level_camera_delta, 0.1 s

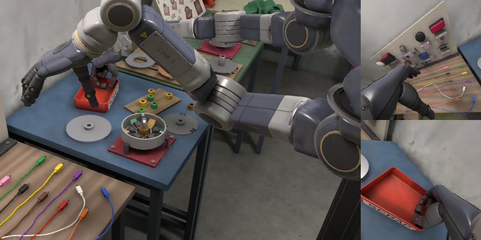R -191 776 1263, 0 100 -1, -99 0 13, 17, tips 15 24 124, 15 70 125, 6 44 74, -10 41 66, -21 40 59. L -184 465 692, 0 100 0, 100 0 -8, 96, tips 15 12 123, 21 -106 124, 4 -106 125, -13 -107 122, -28 -104 102. Base. Camera 803, 6 58 81, 100 -9 0

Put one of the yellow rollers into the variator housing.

R501486501500500500499t500500500i500499500m500500500r500499500l500500499 L500500500500500500500 B500500500
